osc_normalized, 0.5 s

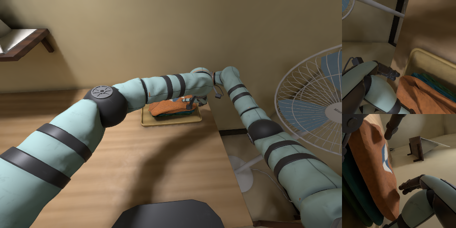R 694 -151 857, 49 38 -79, -4 91 41, 81, tips 13 -10 103, 18 88 104, 3 88 105. L 577 -155 857, 49 39 -78, -4 91 42, 81, tips 13 10 103, 18 -86 105, 4 -88 106. Base. Head -5 42. Camera 171 -9 1311, 60 -6 -79, -9 -100 1

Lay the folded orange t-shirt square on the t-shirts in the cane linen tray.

[-0.005, -0.061, 0.024, -0.211, -0.009, 0.000, -1.00, 0.000, 0.000, 0.000, 0.000, 0.000, 0.000, 0.000, 0.000, 0.000, -0.002, -0.064, 0.024, -0.227, -0.010, 0.001, -1.00, 0.000, 0.000, 0.000, 0.000, 0.000, 0.000, 0.000, 0.000, 0.000, 0.000, 0.000, 0.000, 0.000, 0.000]
